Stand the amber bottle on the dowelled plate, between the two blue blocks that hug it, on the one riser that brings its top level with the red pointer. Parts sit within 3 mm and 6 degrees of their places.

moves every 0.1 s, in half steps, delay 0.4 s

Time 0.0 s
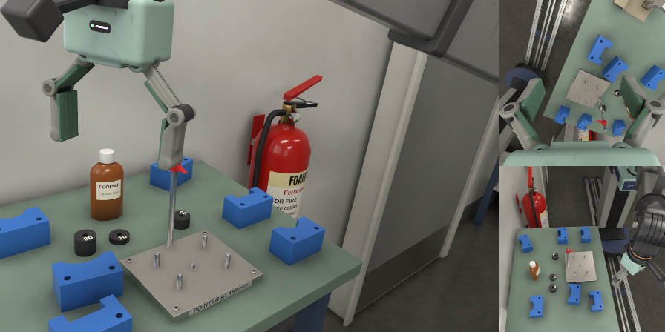C525 R476545345499600494406501533096e499495356

hold
R505510515500498500500
R513524536500496500490
R524544566497486503500
R533562588495474506477
R539570601493456511500
R539572603493442512490
R536568600495432518500
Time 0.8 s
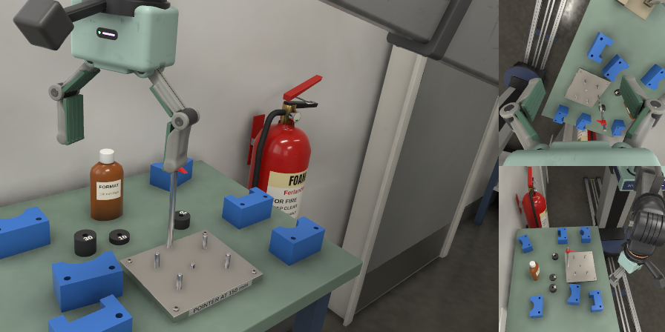C525 R477547348499600494405501532094e500496358

R535566596496428522493
R534564594499426525500
R536564592504426528500
R536564592509428531500
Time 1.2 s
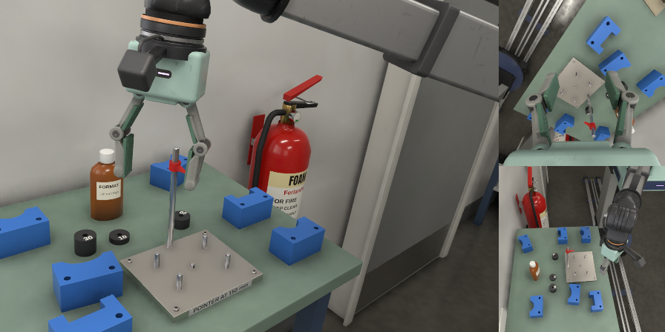C525 R483559365495599489400496505062e508506375

R535564590514428531500
R534562592520430532500
R529564591526430530500
R522562596530432531500
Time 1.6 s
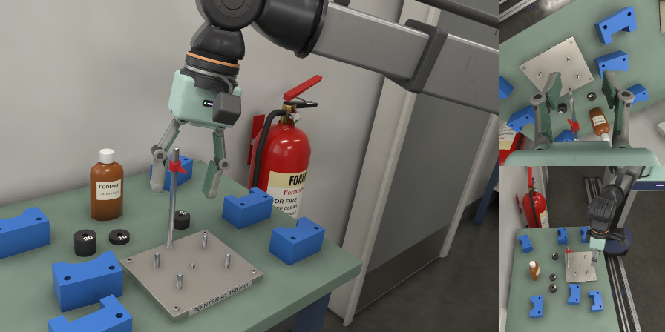C525 R489571382486598485409481462056e520518392

R515560598535432527500
R503558601538436524500
R492558605542438521500
R478558607541446517500
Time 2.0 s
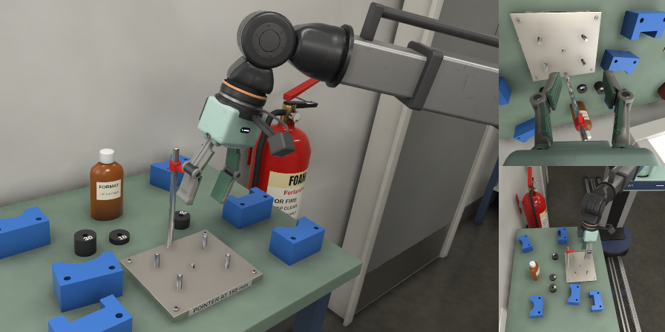C525 R495582398474596488438473427056e533529405

R464556609535456512500
R458550596525472507500
R460542575516484504500
R471530548
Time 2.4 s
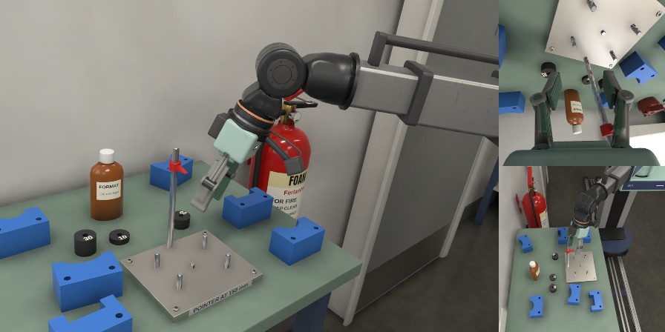C525 R495592415463593496474486404056e541539416

hold
hold
hold
R500502500500502500500
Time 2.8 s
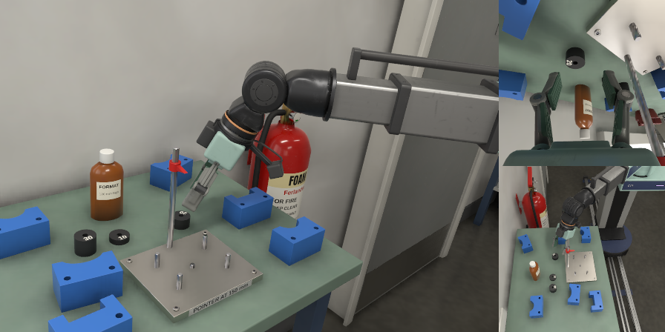C525 R488601431459591503491499400056e537548427

R496516499500512500500
R491530498502526499500
R489542499502542499500
R487546500500550500500
R488544502500540500500
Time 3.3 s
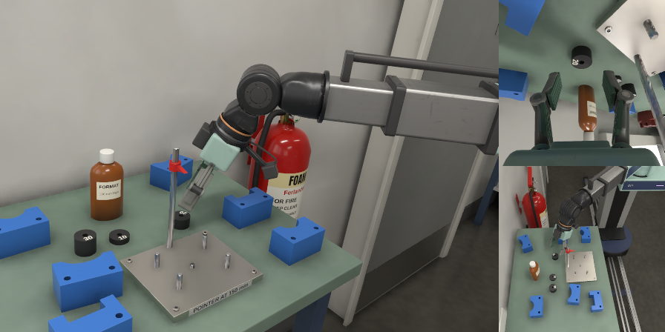C525 R487602433458591503491500400056e535549429

R490540501500524500500
R494528502
hold
hold
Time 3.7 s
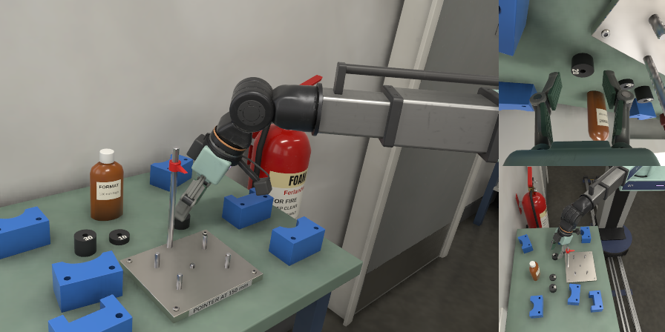C525 R485609433461591513468500405056e532556424

hold
R500500500500500500465
hold
hold
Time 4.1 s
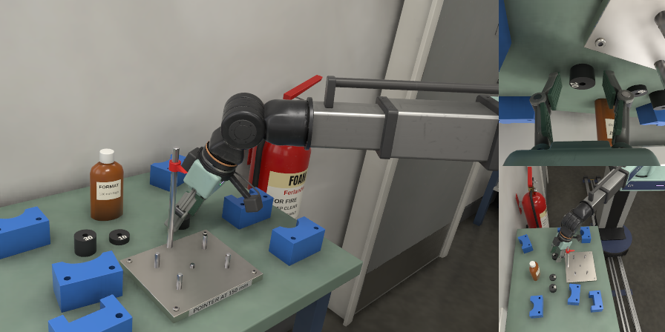C525 R484613433462591516461500408056e530559423

hold
hold
hold
hold
hold
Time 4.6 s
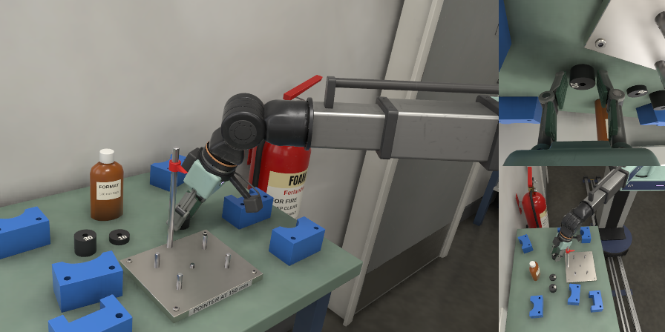C525 R484613433462591516461500408032e530559423

R501480498
R506460492500498500500
R522436475500490500500
R538428451500478500500
R550436424500468500500
R550450403500460500500
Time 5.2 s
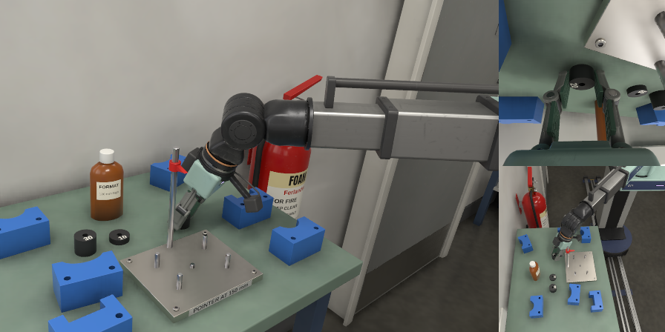C525 R484613433462591516461500408032e530559423

R538474389500456500500
R523494382500456500500
R506520394500462500500
R495538414500470500500
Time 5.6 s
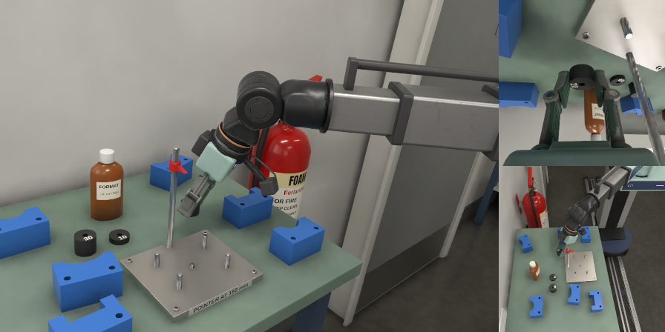C525 R489601426460591512471500404032e537549419

R490548445498482501500
R491546469
R497532489
R499514496500498500500
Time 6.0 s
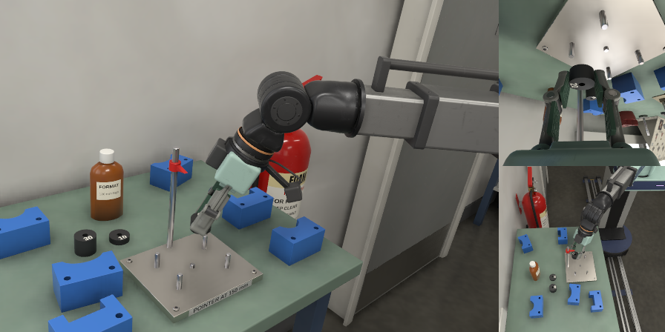C525 R494599407458591503496501400032e543547407

hold
hold
hold
R501502502
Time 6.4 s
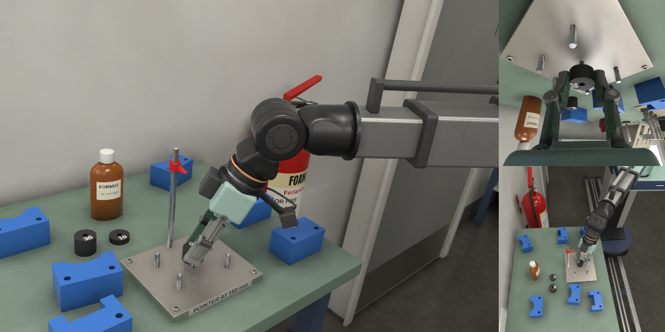C525 R493607399458591499504500400032e541554403

R501504502
R501508502499500498500
R500510500
R500514500
R500514500
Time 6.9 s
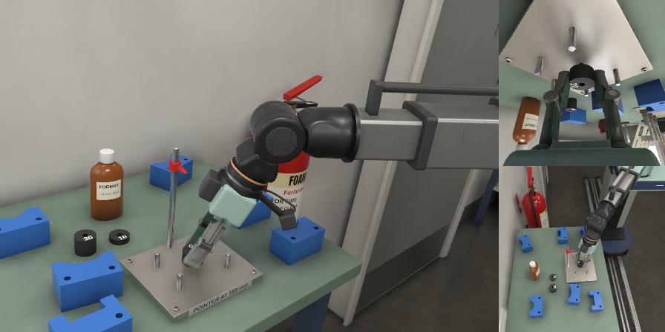C525 R493607399458591499505500400032e541554403

R502512499
hold
R500502500
hold
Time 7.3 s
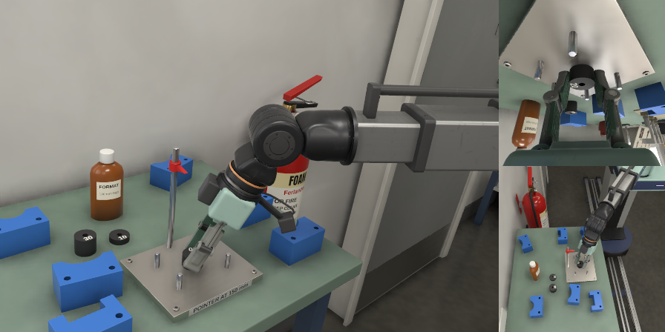C525 R493609399459591498505500400032e541555403

hold
R500502500500500500511
hold
hold
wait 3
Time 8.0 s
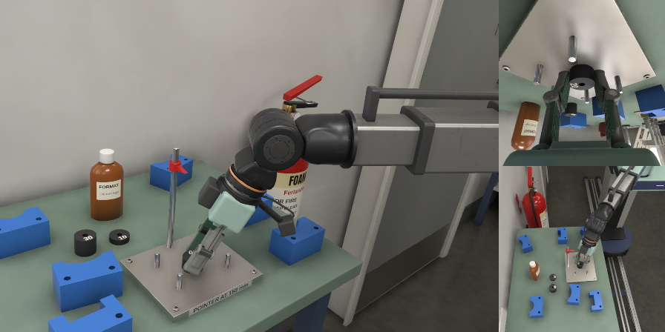C525 R493610399459591498505500400032e541557403

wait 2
R504482499
R505464496500500500503
R499446482500494500500
R487438464500486500513
R457438442499470502500
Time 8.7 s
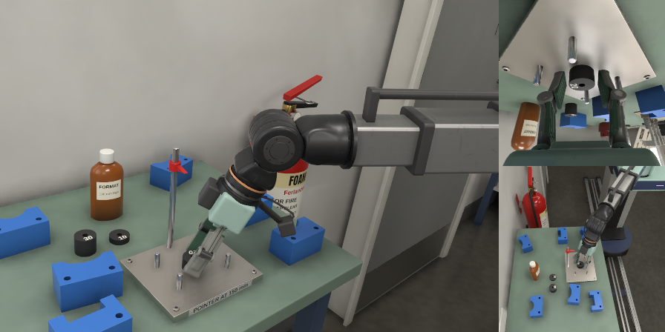C525 R493611399459591498505500400044e541557403

R431444429499456502500
R399458434499448502500
R382474448499446502500
R379488465499452502500
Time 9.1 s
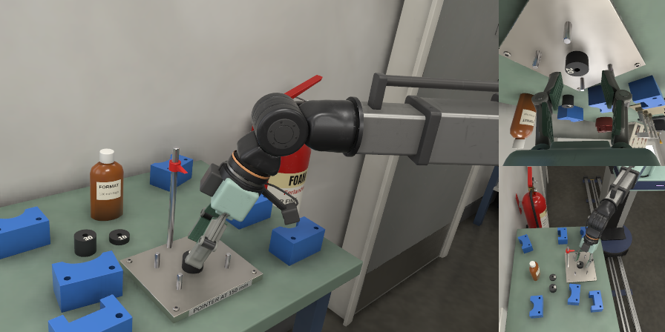C525 R493603397459591497508500400057e541550401

R387498478499460502500
R408506486498472501500
R431512492
R461510495500494500500
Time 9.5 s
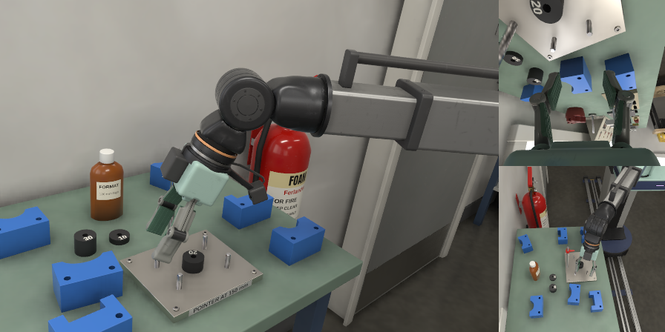C525 R478595385460591485535500406057e525544397

R483506499
hold
hold
R500518500
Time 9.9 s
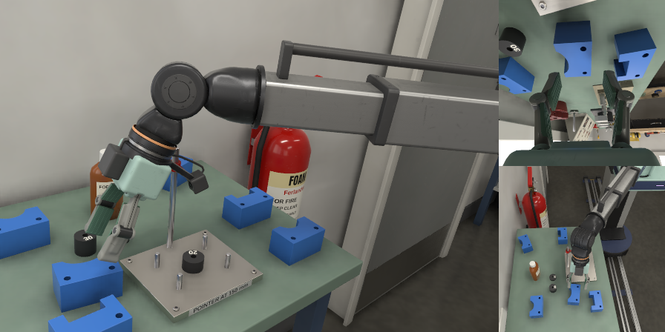C525 R461595382464590477552499415057e506544398

R499534496
R496550495
R494554495501500502500
R495550497
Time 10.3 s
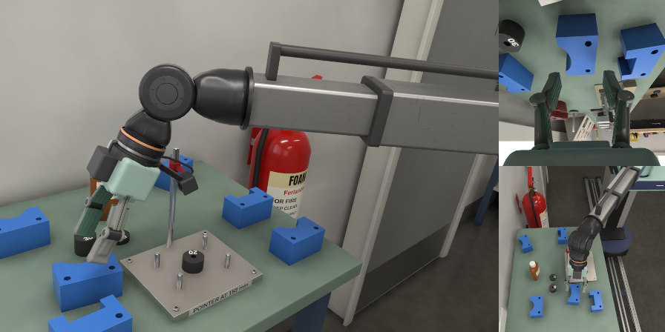C525 R459596382464590477553500415057e504545398

R498540499
R498524499
hold
R500502500
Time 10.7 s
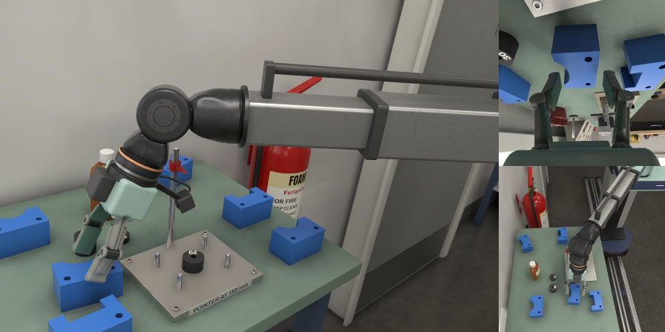C525 R458604381463590477553500415057e504551397

hold
hold
R500500500500500500471
hold
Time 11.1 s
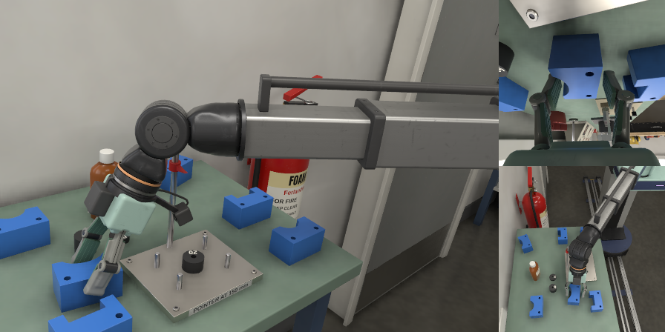C525 R458608381463590477553500415057e503556397

hold
hold
hold
hold
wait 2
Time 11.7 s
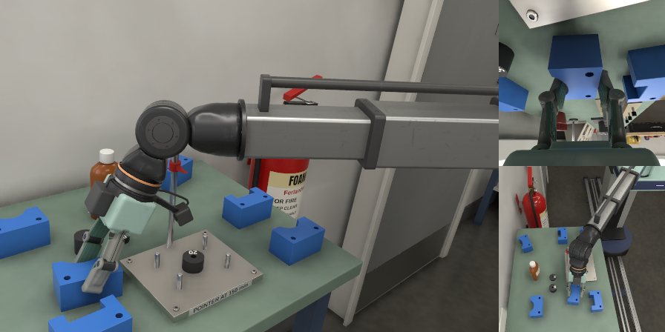C525 R458608381463590477553500415041e504556397

R502478499500502500500
R504456501500508500500
R516432504500528500500
R528426508500548500500
R537432512500566500500
R542442515500574500500
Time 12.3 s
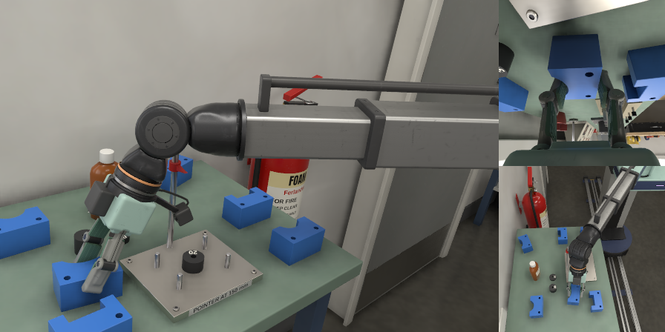C525 R458608381463590477553500415040e504555397

R545454518500578500500
R548462519500578500500
R552470522500580500500
R556480525500580500500
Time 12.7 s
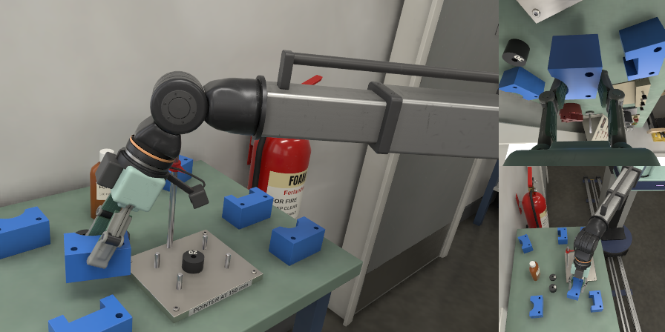C525 R461596382459590487531500405040e510545394

R557490525500580500500
R560500526500578500500
R557516525500572500500
R553530524502562499500
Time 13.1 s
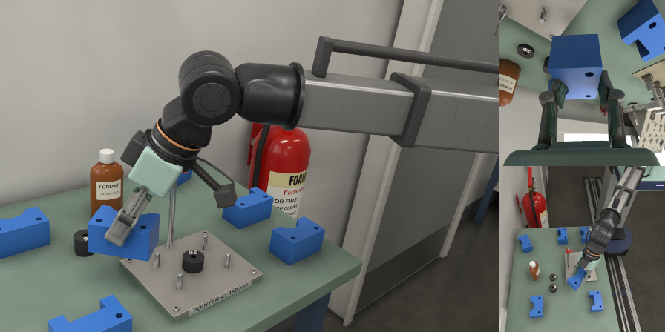C525 R470589386458590507485500401040e518539387

R539540518502544499500
R524542512500526500500
R512532505
R505516503500504500500
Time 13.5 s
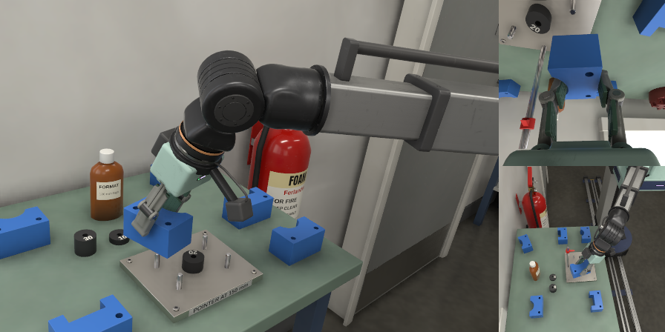C525 R480589390465590525442500419040e524539382

hold
hold
hold
R502502499
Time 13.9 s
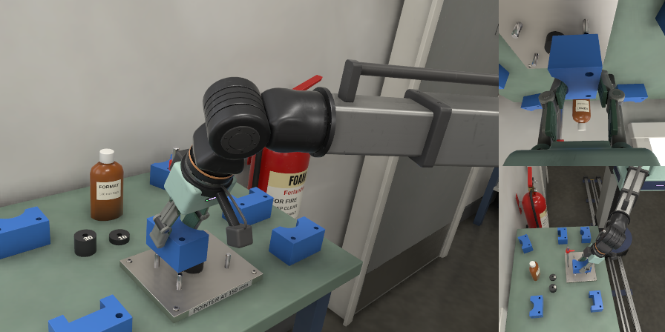C525 R485596392471590532427500432040e526545381

R501506498498500501500
R501510498
R499512498
R500514500
R500514500
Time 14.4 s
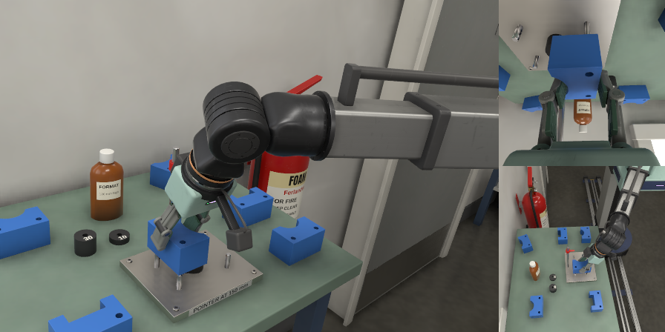C525 R485597393471590532426500432040e526545381

R500512500
R500512500
R500512500498500501500
R500514500
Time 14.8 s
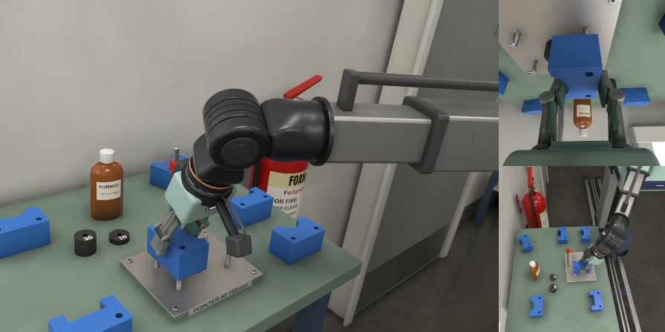C525 R485599392471590531426500432040e526547381

R502512499
R502512499
R500512500
R500514500
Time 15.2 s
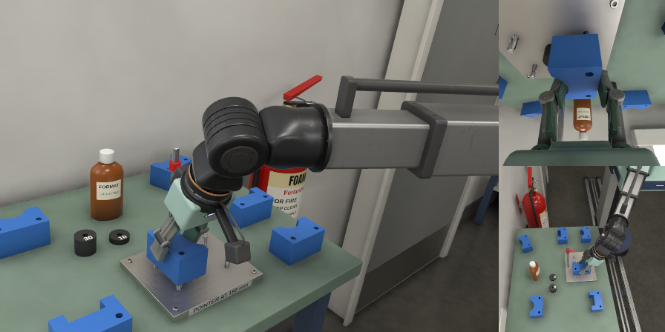C525 R485601392471590531426499432040e526549381

R500514500
hold
hold
hold
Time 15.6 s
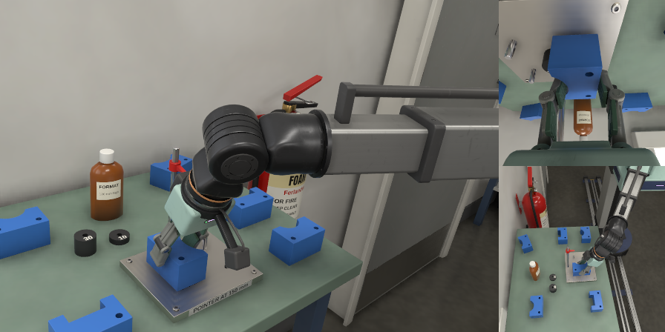C525 R485604392470590531426499432040e526551381

R500502500500500500510
R500502500500500500508
hold
hold
hold
